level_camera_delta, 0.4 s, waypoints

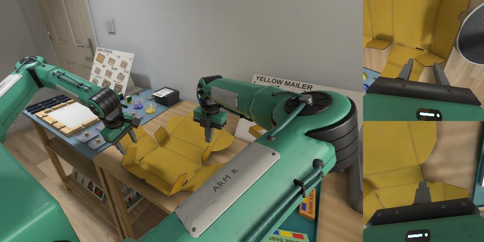R 94 450 588, 1 100 0, 82 -1 -58, 0. L -207 460 568, 14 97 20, -55 25 -79, 50. Base. Camera 562, -1 53 85, 100 2 0

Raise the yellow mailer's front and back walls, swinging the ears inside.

R498501499500499500501 L499501499502499498500 B500500500
